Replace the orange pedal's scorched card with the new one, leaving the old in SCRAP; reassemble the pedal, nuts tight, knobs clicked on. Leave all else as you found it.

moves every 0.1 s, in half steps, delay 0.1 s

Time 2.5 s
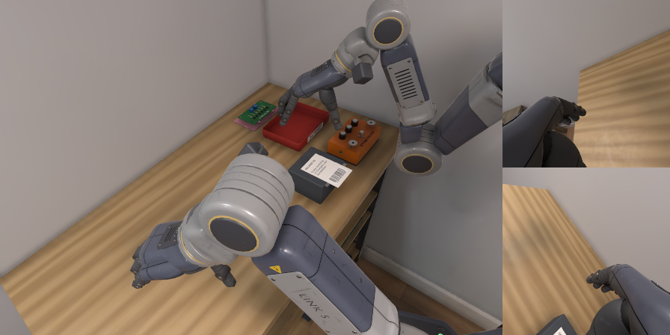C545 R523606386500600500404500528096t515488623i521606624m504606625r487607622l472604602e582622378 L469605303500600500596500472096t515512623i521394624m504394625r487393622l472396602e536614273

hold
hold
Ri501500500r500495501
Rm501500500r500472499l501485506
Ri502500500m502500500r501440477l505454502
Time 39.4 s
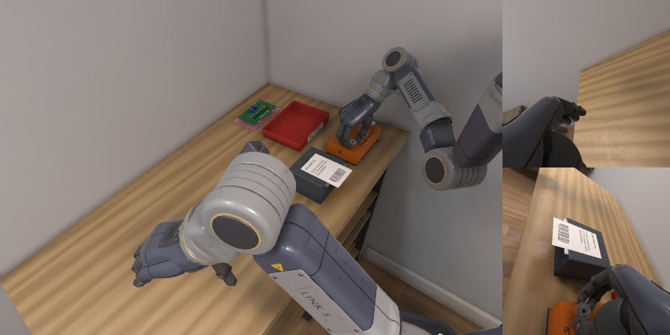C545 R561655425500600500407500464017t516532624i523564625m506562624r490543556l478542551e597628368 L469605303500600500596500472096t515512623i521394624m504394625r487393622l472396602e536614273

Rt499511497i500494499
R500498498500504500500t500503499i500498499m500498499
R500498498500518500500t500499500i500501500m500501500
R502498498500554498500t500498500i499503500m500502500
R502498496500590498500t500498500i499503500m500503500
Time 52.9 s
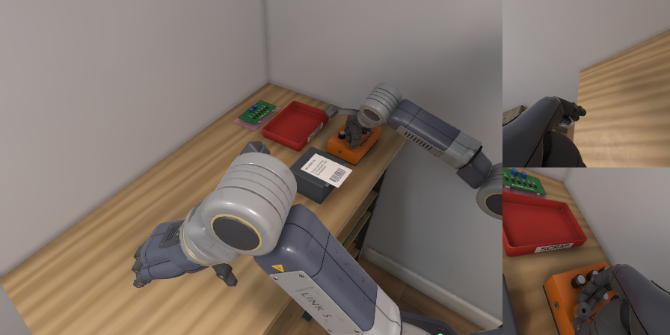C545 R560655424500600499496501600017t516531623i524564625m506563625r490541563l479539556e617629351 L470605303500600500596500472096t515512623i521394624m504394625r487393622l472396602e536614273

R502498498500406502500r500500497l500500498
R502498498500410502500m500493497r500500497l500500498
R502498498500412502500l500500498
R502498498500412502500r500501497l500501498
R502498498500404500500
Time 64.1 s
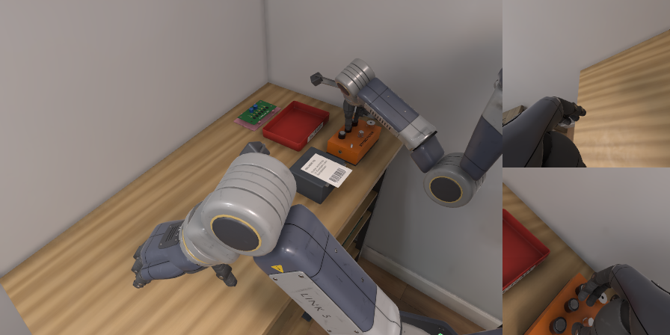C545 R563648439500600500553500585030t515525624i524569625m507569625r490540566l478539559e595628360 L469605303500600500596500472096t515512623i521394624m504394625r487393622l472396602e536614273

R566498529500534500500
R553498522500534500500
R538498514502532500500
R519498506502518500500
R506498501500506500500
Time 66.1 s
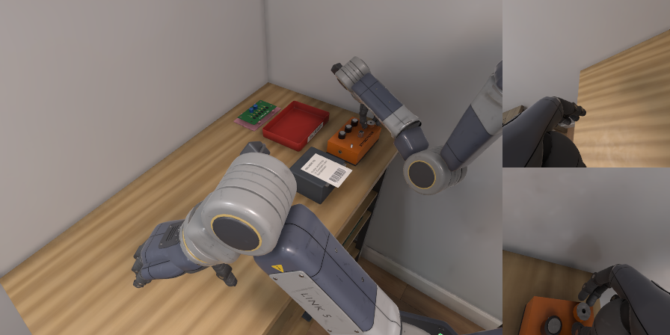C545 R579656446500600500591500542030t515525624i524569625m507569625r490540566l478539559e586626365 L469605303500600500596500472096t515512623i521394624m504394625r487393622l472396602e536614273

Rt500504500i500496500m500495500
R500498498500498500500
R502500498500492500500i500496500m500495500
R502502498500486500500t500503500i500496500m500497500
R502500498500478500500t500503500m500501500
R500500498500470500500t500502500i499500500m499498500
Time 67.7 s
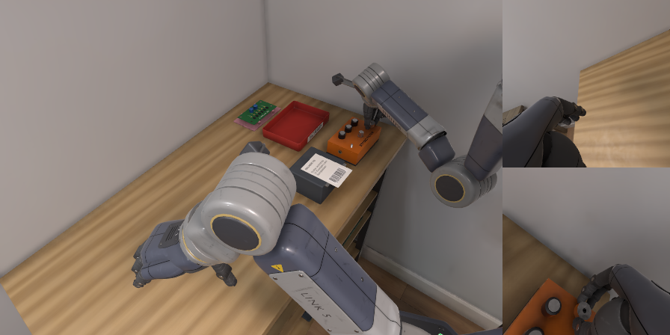C545 R579656446501600500563500578017t516531624i523563625m507563625r491540559l479540554e599629359 L469605303500600500596500472096t515512623i521394624m504394625r487393622l472396602e536614273

R502496498500472500500
R502496498500438500500i500496499r499501499l500501498
R502496498500408500500t498509498m499494498
R502496498500402500500t499510497m499493497r499501499l500501499
R502496498500408502500t499512496i499495498r500502499
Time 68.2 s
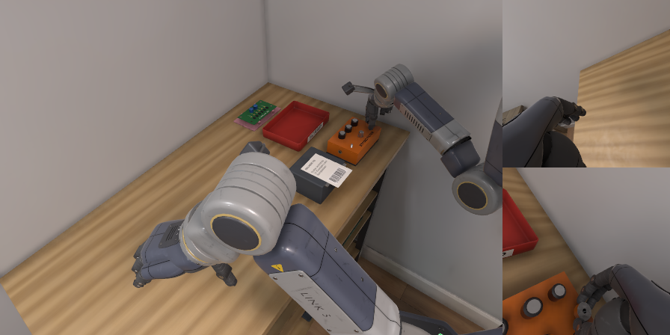C545 R579656446501600500514500599017t515531624i524563625m506563625r490542556l478541551e609630355 L470605303500600500596500472096t515512623i521394624m504394625r487393622l472396602e536614273

R502498498500412502500t499513496i499494498m500492497
R502498498500414500500t499514495m500491496
R504496498500414500500t499514496
R502498498500412500500
R502498498500408502500t499513496
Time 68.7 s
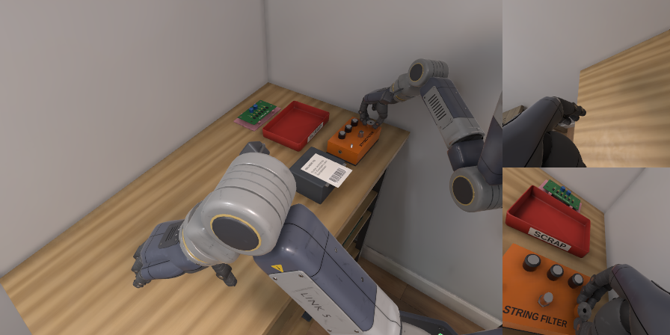C545 R579656446501600499437501578017t515532624i524563625m506563625r490543556l478542551e607630355 L469605303500600500596500472096t515512623i521394624m504394625r487393622l472396602e536614273

R502494500500428502500t499511497i499496499m500493498
R502494500502464500500t499508498i499497500m500494498
R502496498502490500500t499511497i499496499m500493497
R502496498t499513496i499495498m500492497
Rt499509498i500497499m500494498
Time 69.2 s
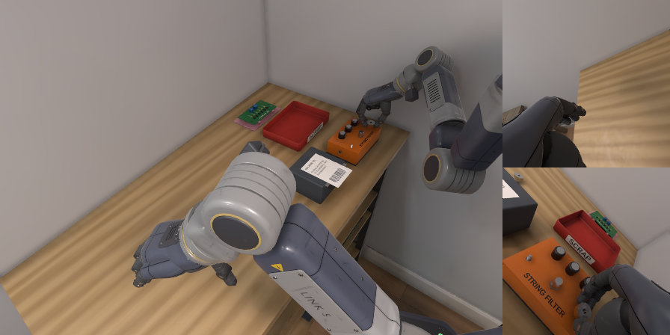C545 R579656446500600500411500545017t515531624i524562625m506563625r490543556l478542551e596628366 L469605303500600500596500472096t515512623i521394624m504394625r487393622l472396602e536614273

R502496498500504500500t499504499i500499500m500497499
R502496498500510500500t500499500i500500501m500499500
R502498498500530500500t500499500i500501500m500501500
R502498496500562498500t500498500i500503500m500503500
R502498496500584498500t500498500
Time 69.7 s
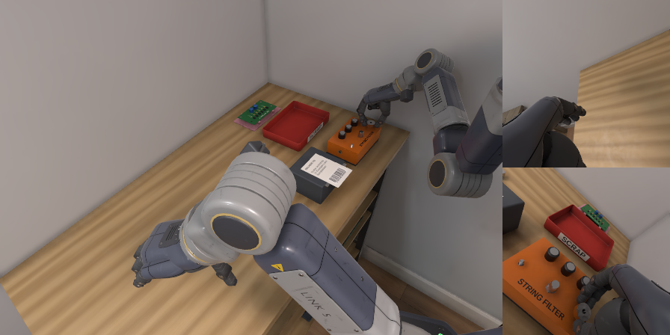C545 R579656446500600500420500560021t514529624i524564626m506565626r490543556l478542551e598629363 L469605303500600500596500472096t515512623i521394624m504394625r487393622l472396602e536614273

R502498496502588500500
R500498498502588502500i499501500
R500500500500588502500r500499501l500499501
R500500500500590502500
R500500500500592500500r500499502l500500501
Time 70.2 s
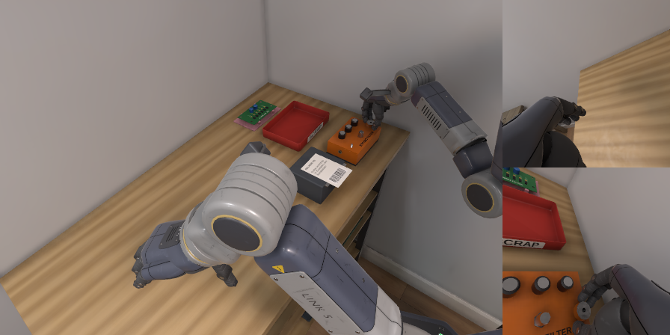C545 R579656446500600500490500600025t514527624i523567626m506567626r490543556l478541551e612629352 L470605303500600500596500472096t515512623i521394624m504394625r487393622l472396602e536614273

R500498500500596500500l500500502
R502498500500598500500r500500502l500500503
R502498498500598500500t501499500r500497504l500500503
R502498498500596500500r500498506l501498505
R502500500500590498500l501498503
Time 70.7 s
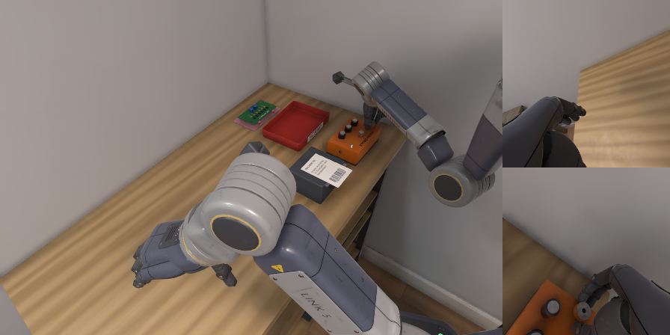C545 R579656446500600500572500569026t515527624i523567626m506567626r490540561l478541555e598629360 L469605303500600500596500472096t515512623i521394624m504394625r487393622l472396602e536614273

R502500500500556498500r500501503l501499503
R500498498500520500500r500500502
Rr500500502
R504498498l500500501
hold
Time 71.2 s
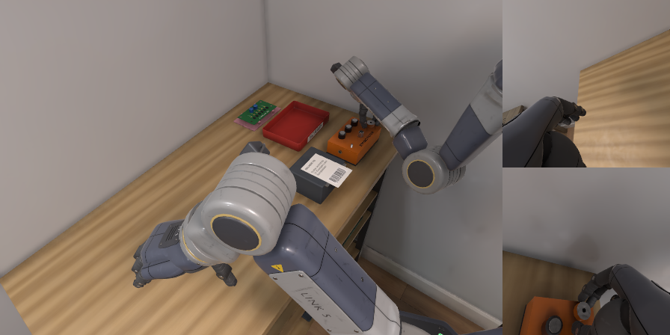C545 R579656446500600500591499541026t515526624i523567626m506567626r490540566l479539559e586626366 L470605303500600500596500472096t515512623i521394624m504394625r487393622l472396602e536614273

hold
hold
R502500500
R502500500
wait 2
Rt500505500i500495500m500495499
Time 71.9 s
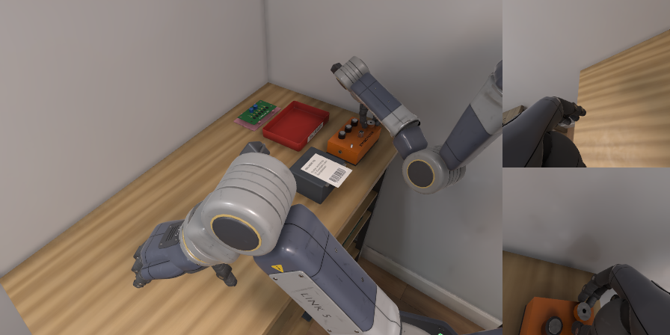C545 R579656446500600500591500541026t515526624i523567626m506567626r490540566l479539560e586626366 L470605303500600500596500472096t515512623i521394624m504394625r487393622l472396602e536614273

R502498498500498500500
R502498498500492500500t500501500i500498500m500498500
R502500498500482500500t500506499i500497499m500497499r500500499l500500499
R502500498500452500500t501513496i499494497m500494497r500500497l501500497
R502498498500420500500t501517494i499492497m499492496
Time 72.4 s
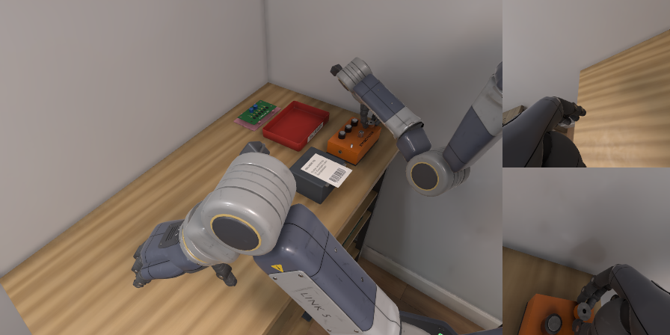C545 R579656446501600500586500551019t516530624i523563626m506563625r490540565l478539559e588626365 L469605303500600500596500472096t515512623i521394624m504394625r487393622l472396602e536614273

R502498498500406500500t501515495m499493497r500500497l501501497
R504498498500404502500t500516495i499492498m500492497r500500497
R504496498500404502500r500500497l500500498
R502498498500404500500r500500497l500500498
R502498498500408500500
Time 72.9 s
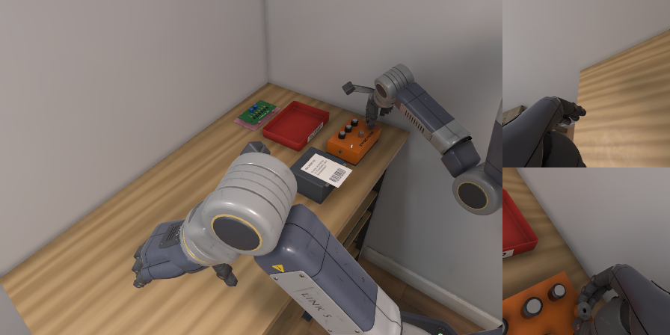C545 R579656446501600500515500599017t516531624i524563625m507563625r490540561l479540555e609630355 L470605303500600500596500472096t515512623i521394624m504394625r487393622l472396602e536614273

R502498498500410502500r500501497l500501498
R502498500500412502500
R502498500500416502500
R502498500500414500500r499501499l500501498
R502498500500408500500
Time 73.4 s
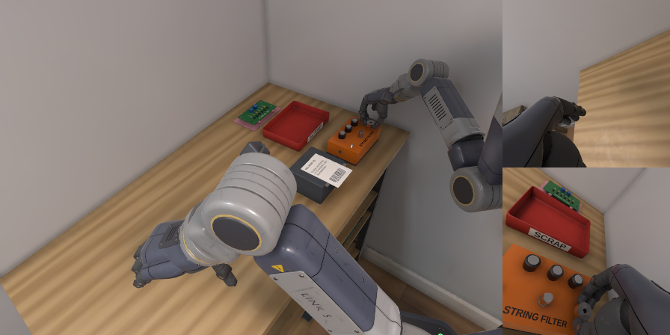C545 R579656446500600500437501578017t516531624i523563625m507563625r490541557l479541552e607630355 L469605303500600500596500472096t515512623i521394624m504394625r487393622l472396602e536614273

R502496500500424502500
R502496500502462502500r500501499
hold
hold
R502496498500500498500
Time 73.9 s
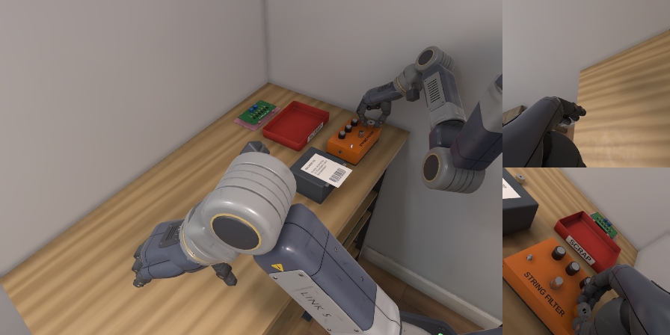C545 R579656446499600500410499544017t516531624i524563625m507563625r490542556l478542551e596628366 L469605303500600500596500472096t515512623i521394624m504394625r487393622l472396602e536614273

Rt499515496r500501500
hold
R502496498500504500500t500508498i500496499m500496499
R502498498500510500500t500500499i500501500m500500501r500499500
R502498498500530500500t500499500i500502500m500501500
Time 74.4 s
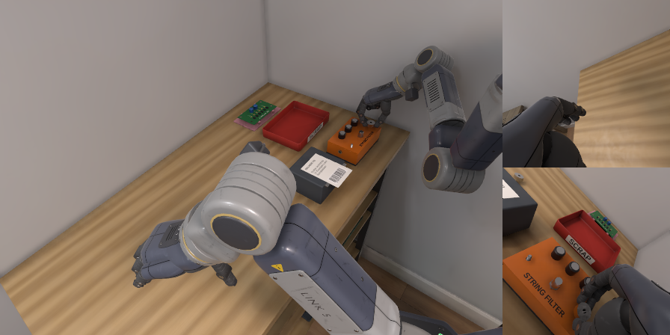C545 R579656446500600500411500546018t516530624i524563625m507563625r490543556l478542551e596628366 L469605303500600500596500472096t515512623i521394624m504394625r487393622l472396602e536614273

R502498498500562500500t500498500i500503500m500503499
R502498496500584500500t500498500
R502498496502588500500
R500498498502586500500
R500500498500586500500
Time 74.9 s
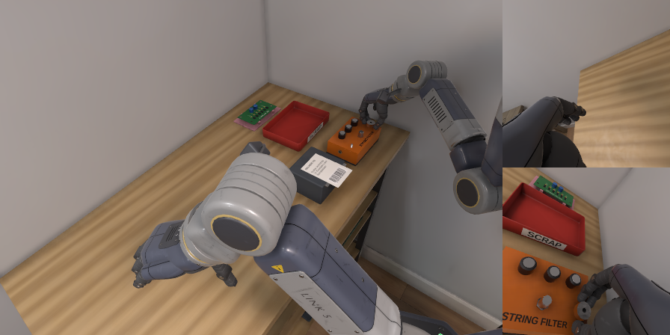C545 R579656446501600500457501590024t515527624i524566625m507566625r490542556l478542551e609630354 L470605303500600500596500472096t515512623i521394624m504394625r487393622l472396602e536614273

R500500500500588502500i500501500r500500501l500500501
R500500500500592502500m500501500r500499502l500498502
R500500500500596500500
R502498500502598500500r500500502l500500501
R502498500500598500500r500500504l500500503
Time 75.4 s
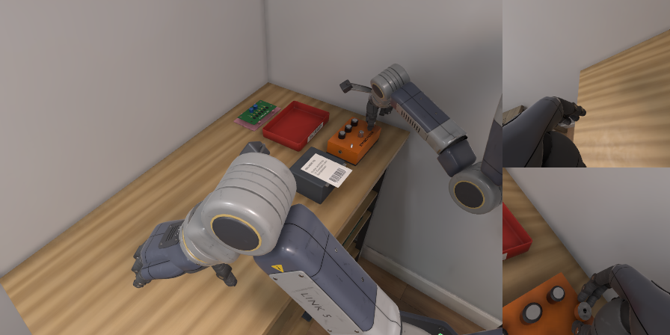C545 R579656446500600500540500592025t515527624i524567625m507567625r490541558l478540553e607630355 L469605303500600500596500472096t515512623i521394624m504394625r487393622l472396602e536614273

R502498500500598500500r500499504l501500503
R500498500500592498500r500499504
R502498498500560498500t500499500r500500504l500500502
R502498498498524500500r500500502
Rr500500502l500500502
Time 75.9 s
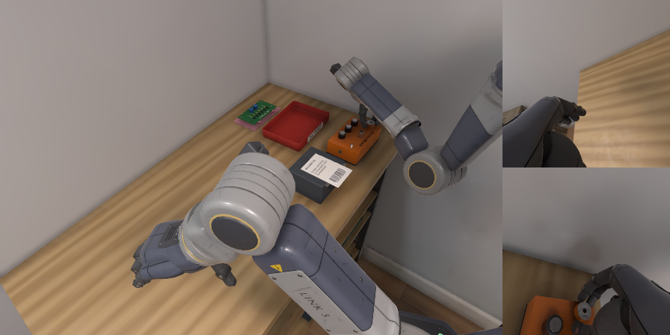C545 R579656446501600500591499542026t515526624i524567625m507567625r490540564l478540556e587626365 L469605303500600500596500472096t515512623i521394624m504394625r487393622l472396602e536614273

hold
Rl500500502
Rl501499502
R502500498500498500500t500504500i500495500m499496500
hold
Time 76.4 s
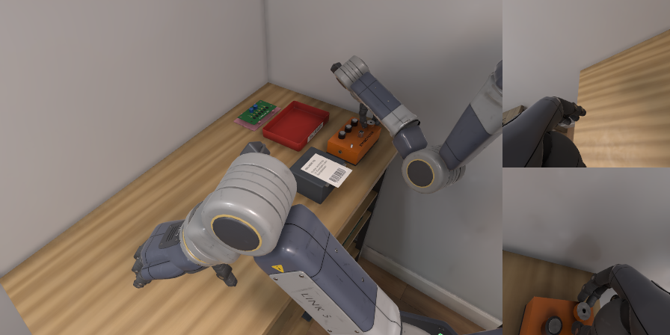C545 R579656446500600500591500541026t515526624i524567625m507567625r490540566l479539559e586626366 L469605303500600500596500472096t515512623i521394624m504394625r487393622l472396602e536614273

R502498498500496500500t500504500m500496500
R502498500500490500500m500501500
R502498498500470500500t500508498i499495498m500498499r500500498l500500498
R502498498500438502500t501514496i498493498m500495498r500500497
R502500498500414502500t501515495i498492497m500494498l501500497
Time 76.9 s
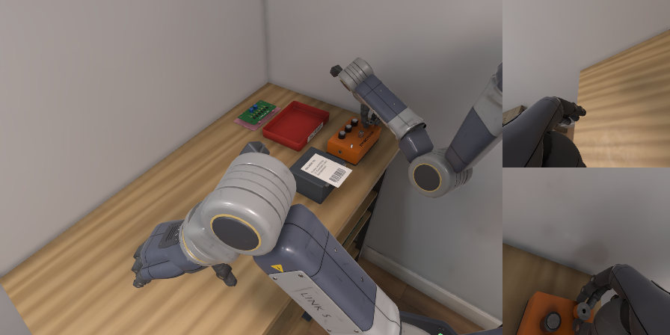C545 R579656446501600499582500557018t515531624i524564625m506564624r490540565l479539558e589627364 L469605303500600500596500472096t515512623i521394624m504394625r487393622l472396602e536614273

R502498498502404500500t501515495i499490497m500493498r500500497
R502498498500404500500r500500497l501500498
R502498498500404500500r500500497l500500498
R502498498500406502500i498490497r500500497l500500498
R502498498500408502500
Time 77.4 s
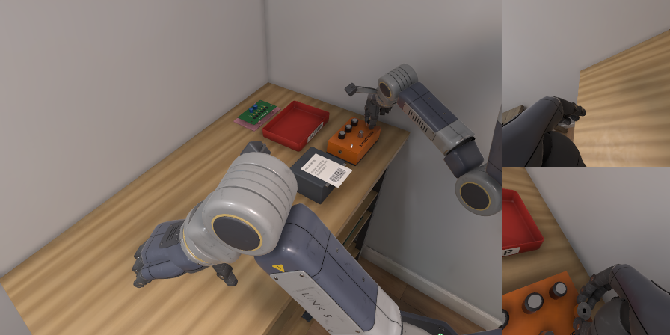C545 R579656446501600500507500600016t516532624i525563625m506563625r491540560l479539555e610630354 L470605303500600500596500472096t515512623i521394624m504394625r487393622l472396602e536614273

R502498498500412500500r500501498l500501498
R502498498500414500500
R502498498500414500500
R502498498500410500500r499501498l500501498
R502498498500410502500
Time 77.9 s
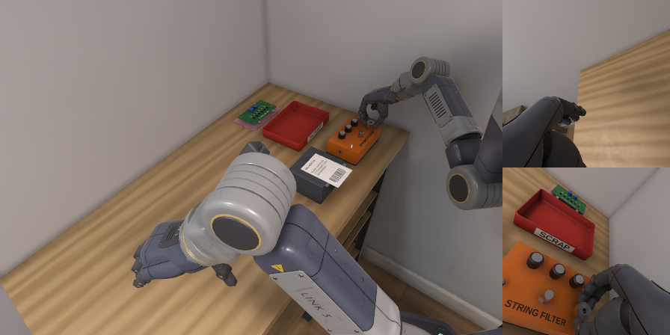C545 R579656446501600500431501573016t516532624i524563625m506563625r491541558l479540552e606630356 L469605303500600500596500472096t515512623i521394624m504394625r487393622l472396602e536614273

R502496500500440502500
R502496498500476500500r500502499l500501500
hold
hold
R502498498500506500500t500512497i499492498m500495498
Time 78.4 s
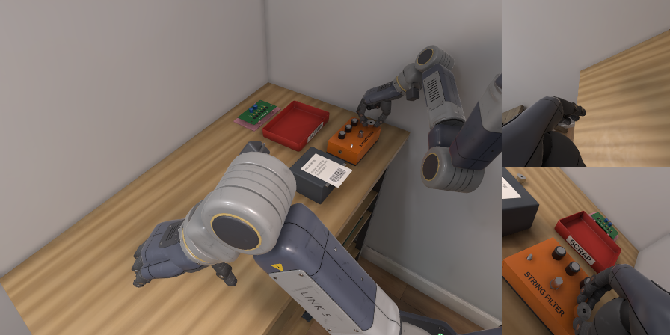C545 R579656446500600500410500544016t516531624i524563625m506562625r490543556l478542551e596628367 L469605303500600500596500472096t515512623i521394624m504394625r487393622l472396602e536614273

R502498498500518500500t500504499i499497499m500498499
R502498496500548498500t500499500i500501500m500501500
R502498496500576498500t501498500i500502500m500502500
R502498496502586500500t501498500i500503500m500502500
R502498498502586502500
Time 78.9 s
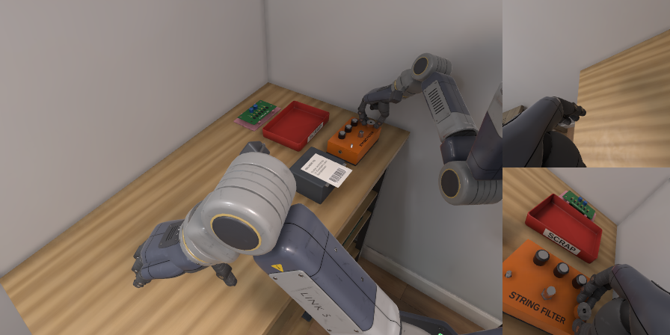C545 R579656446501600499436501577021t516529624i524565625m506565625r490543556l478542551e603629358 L469605303500600500596500472096t515512623i521394624m504394625r487393622l472396602e536614273

R500498498502586502500
R500500500500588500500
R500500500500590500500
R500500500500594500500m500501500r500499501l500499501
R500498500502598500500t499499500r500500503l500498503
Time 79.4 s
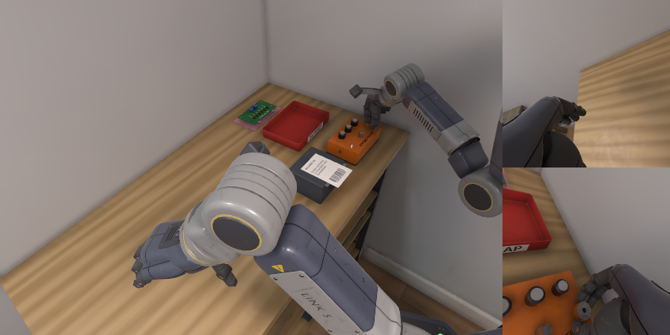C545 R579656446500600500513500599023t516528624i524567625m506565625r490543556l478542551e611629353 L469605303500600500596500472096t515512623i521394624m504394625r487393622l472396602e536614273

R500498500502598500500r500500504l500499503
R502498500500598500500m500501500r500499503l500500503
R502498498498598500500t500499500i499501500r500497504l500500503
R500498498500580500500r500498504l500500503
R502498498500540500500r500498503
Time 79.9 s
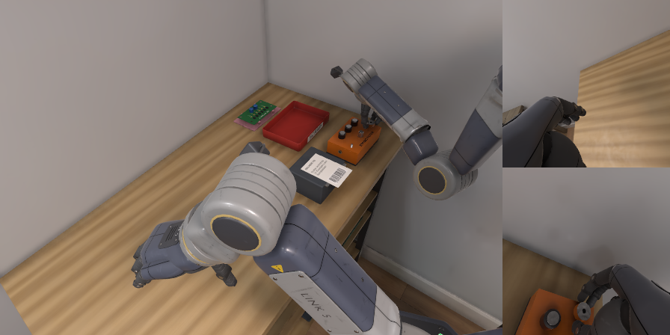C545 R579656446500600500586500551025t515527624i524567625m507567625r490540562l478540556e591627363 L469605303500600500596500472096t515512623i521394624m504394625r487393622l472396602e536614273

Rr500500502
R504498498500502500500r500501503l501498502
Rr500501502
hold
Rt500504500i500495500m500496500
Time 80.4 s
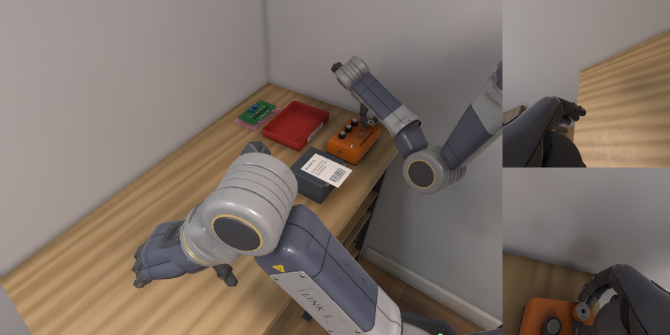C545 R579656446501600501591499541026t515527624i523568625m507567625r490540566l479539559e586626366 L470605303500600500596500472096t515512623i521394624m504394625r487393622l472396602e536614273

R500500500500498500500
R502500500500494500500m500496500
R502500498500490500500m500499500
R502498498500472502500t500508498i500497499m500497499r500500498l500501499
R502500498498438502500t501514496i499494498m499494498r500500497l501500497
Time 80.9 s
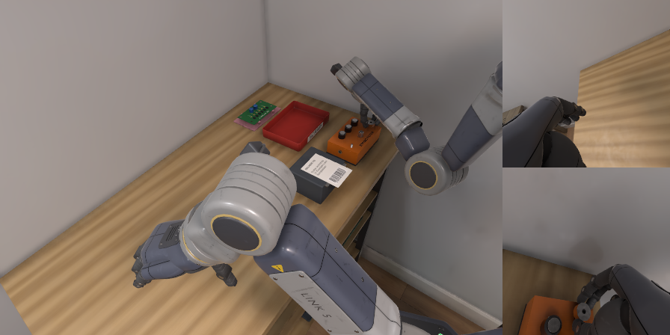C545 R579656446501600500588499547020t516529624i524564626m507564625r490540566l479539559e587626365 L470605303500600500596500472096t515512623i521394624m504394625r487393622l472396602e536614273

R502500498500412500500t501514496i499493498m499493497l501501497
R504498496500404500500t500511496i499495498m500494497r500500497
R504498498500404500500t500513496i499494498r500500497l500500498
R504498498500404500500t499512496l500500498
R504498498500406500500r500500497l500500498
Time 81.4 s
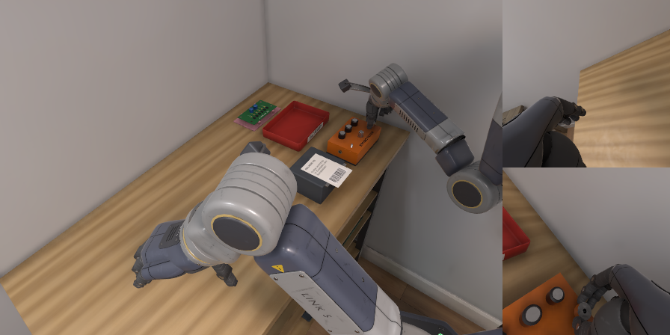C545 R579656446501600499525500597017t517532623i523563625m506563624r490540561l479540555e606630356 L470605303500600500596500472096t515512623i521394624m504394625r487393622l472396602e536614273

R504498498500408502500l500501498
R504498500500412502500t498512496r500501497l500501498
R504498500500414502500
R504498500500414500500
R504498500500412500500r499501499l500501499
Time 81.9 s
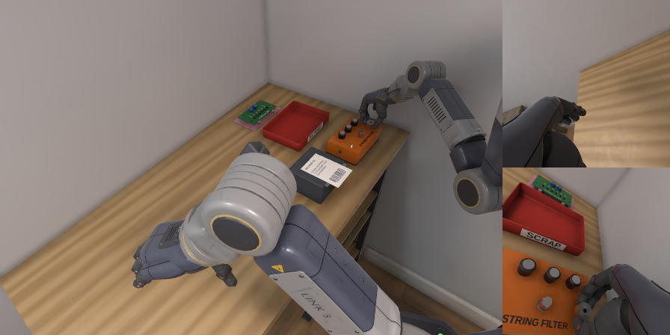C545 R579656446501600500444501583017t516532623i523563625m506564625r491541557l479541552e609630354 L469605303500600500596500472096t515512623i521394624m504394625r487393622l472396602e536614273

R502496500500412502500
R502496502500440502500
R502496502500476502500r500501499
R502496500
hold
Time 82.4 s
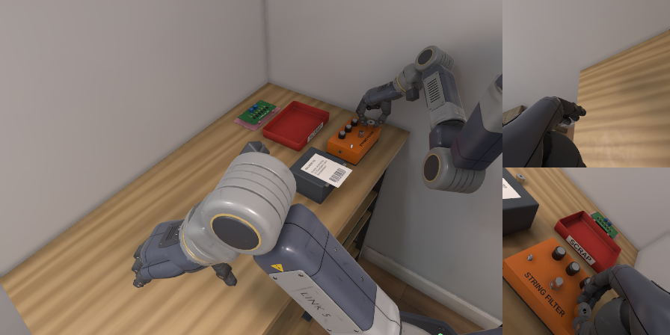C545 R579656446500600500410500544017t516532623i523562625m506564624r490542556l478542551e596628366 L469605303500600500596500472096t515512623i521394624m504394625r487393622l472396602e536614273

Rt499510497i499495498m500495498
R502496500500506500500t500504499i500498499m500498499
R502496500500514500500t500499500i500501500m500501500
R502498498500544500500t500498500i500502500m500502500
R502500498500574500500
R502498496500586500500
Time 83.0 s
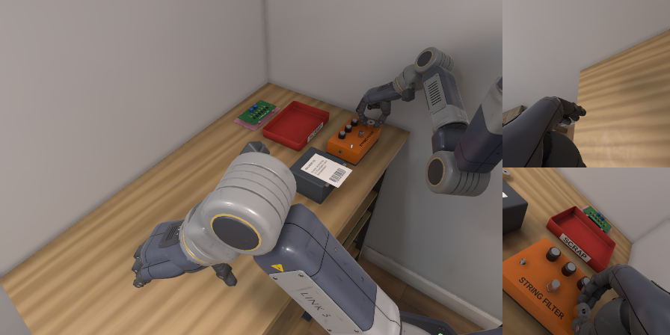C545 R579656446500600500419500558021t516529624i524564625m507565625r490542556l478542551e599629362 L469605303500600500596500472096t515512623i521394624m504394625r487393622l472396602e536614273

R502498496500586500500
R500498498500586500500
R500500500502588500500
R500500500502590500500
R502500498500594502500
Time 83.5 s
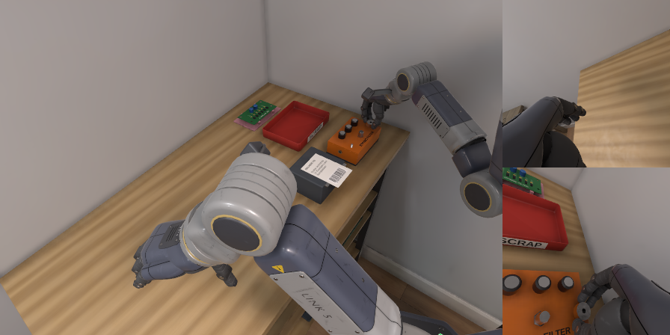C545 R579656446501600500486500599022t516529623i524565625m507566625r490542556l478542551e612629352 L470605303500600500596500472096t515512623i521394624m504394625r487393622l472396602e536614273

R502498500500598502500
R502498500500598500500
R500498500500598498500
R500498500500598498500e398480542
R502498500500582500500
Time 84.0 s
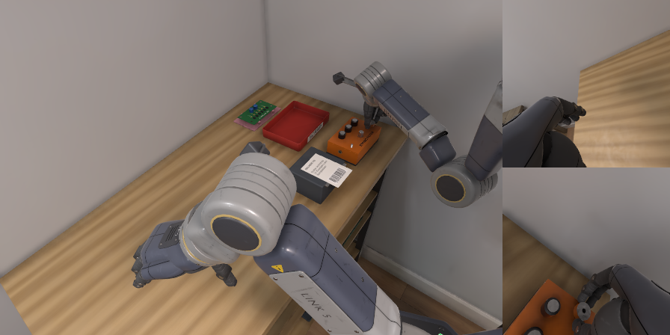C545 R579656446500600500562500578022t516529623i524565625m507566625r490542556l478542551e596629361 L469605303500600500596500472096t515512623i521394624m504394625r487393622l472396602e536614273

R502498498500544500500
hold
hold
hold
Rt499498501i500500501m500499501r500498510l501497508
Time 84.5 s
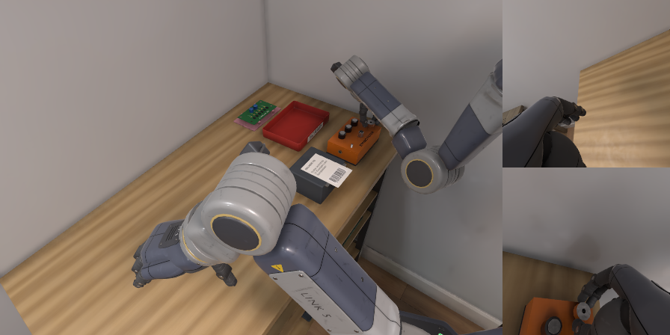C545 R579655446500600500591500541022t516529624i524565625m507566625r490542556l478542551e585626366 L470605303500600500596500472096t515512623i521394624m504394625r487393622l472396602e536614273

R500500498500496500500t499504500i500499500m500498500r500498509
R502500498500492500500t500512497i499495498m499495498r500499504l500499503
R502498498500482500500t501517495i499492498m499492497r500500497l501500498
R502498500500452500500r500500497
R504498500500420502500i499492498r500500497l501501498
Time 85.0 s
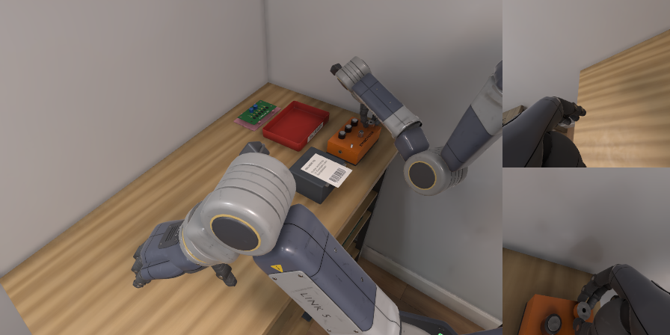C545 R579656446501600500588499547018t516531624i523564625m506563624r490540562l479539557e587626365 L469605303500600500596500472096t515512623i521394624m504394625r487393622l472396602e536614273

R504498498500406502500r500500497l500501498
R502498498500404500500l500500498
R502498500500404500500r500501497l500500498
R502498500500404502500
R502498498500408502500
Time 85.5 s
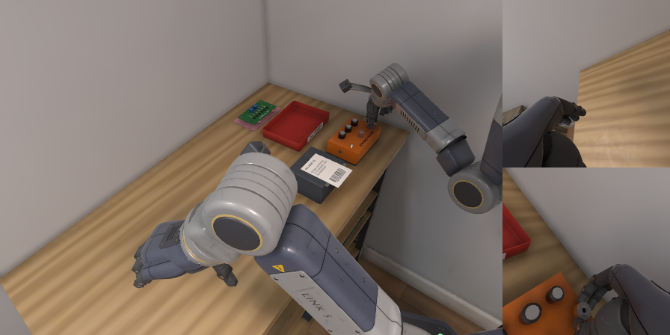C545 R579656446501600499523500597017t516531624i523564625m506563624r490540558l479540553e608630355 L470605303500600500596500472096t515512623i521394624m504394625r487393622l472396602e536614273

R502498498500410500500r499501499l500501499
R502498500500412500500
R502498498500414502500
R502498498500412502500t500514496r500501499l500501499
R500498498500408500500
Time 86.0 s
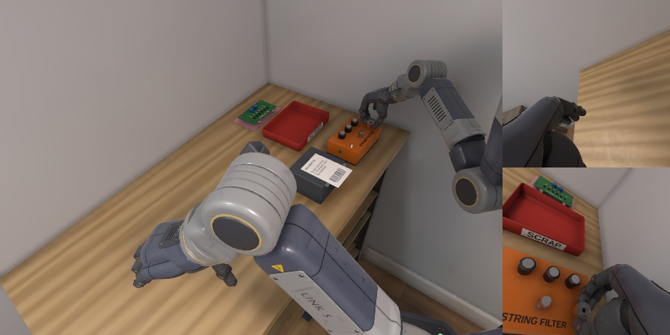C545 R579656446500600500443501582017t516531624i523564625m506563624r490542557l478541552e607629355 L469605303500600500596500472096t515512623i521394624m504394625r487393622l472396602e536614273

R500496498502426500500t499509498i499495499m501498500r500501499
R500496498502462500500
Rm500498499
Rt500512496i500494498m500497498
Rt500510497i500495499m500497499
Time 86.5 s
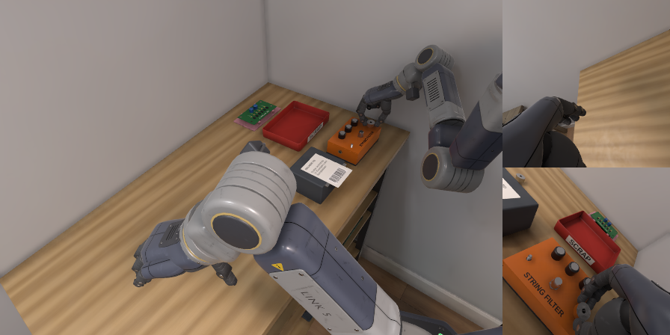C545 R579655446500600500410500544018t515531624i523564625m506563625r490543556l478542551e596628366 L470605303500600500596500472096t515512623i521394624m504394625r487393622l472396602e536614273

R502498498500504500500t500505499i500498500m500498500
R502498498500508500500t501500500i499500500m500500501
R500498498500530500500t500498500i499502500m500501500
R502500498500564500500t500497500i499503500m500503500
R502500496500584500500i500503500
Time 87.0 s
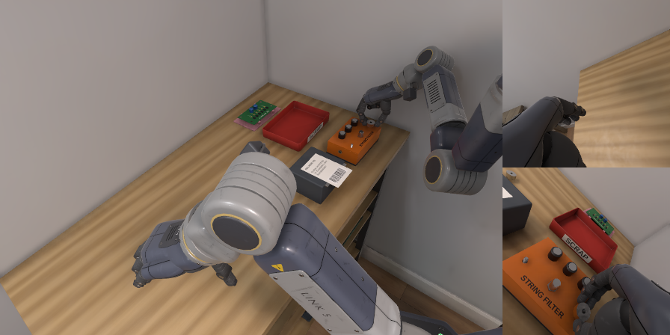C545 R579655446501600500416501554021t515529624i523564625m506564625r490543556l478542551e597629364 L469605303500600500596500472096t515512623i521394624m504394625r487393622l472396602e536614273

R502498496500586500500i500501500
R500496498502586502500
R500498500502586502500
R500500500500588502500r500500501l500500501
R500500500500592500500r500499504l500499504
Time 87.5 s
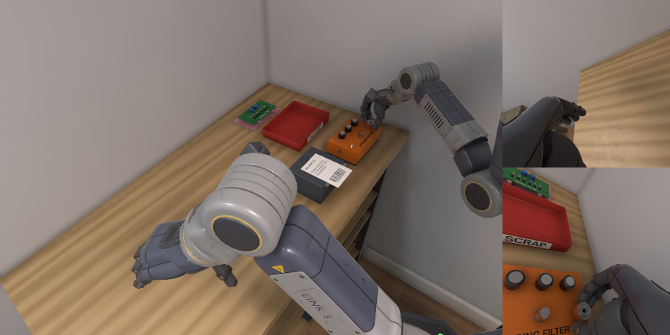C545 R579655446500600500479500598025t515527624i523567625m506567625r490543556l478542551e612629352 L470605303500600500596500472096t515512623i521394624m504394625r487393622l472396602e536614273

R500498500500596500500i501501500l500499503
R502498500500598500500
R502498500500598500500t500499500r500498504l501498503
R502498498500598500500m500501500l501500503
R502500498500594500500r500498503e398476540
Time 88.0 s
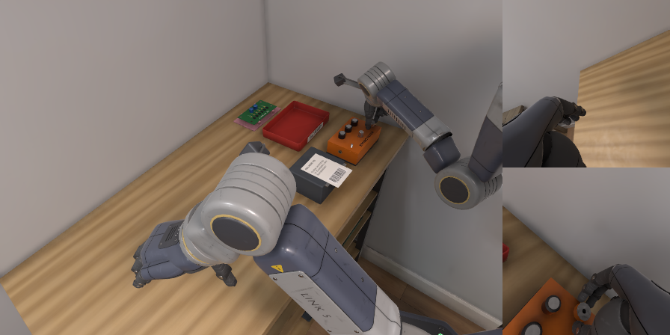C545 R579655446500600500563500578025t515527624i524567625m506567625r490541560l478540555e598629359 L469605303500600500596500472096t515512623i521394624m504394625r487393622l472396602e536614273

R502500500500562498500r500500502l500500502
R500498498r500500502
R504498498498504500500
Rr500500502l501500501
Rt501503500i500496500m500496500r500501501l501499501
